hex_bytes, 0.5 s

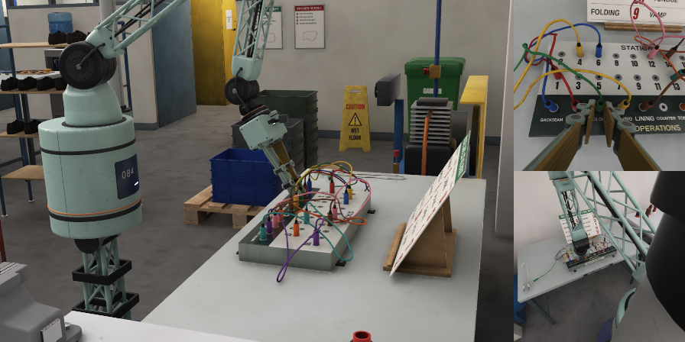R 97 551 1796, 44 86 -25, -48 -1 -88, 18. Base. Camera 633, -1 26 96, 100 4 0

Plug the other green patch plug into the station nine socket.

8438016A67FC7B9875E1C800800800
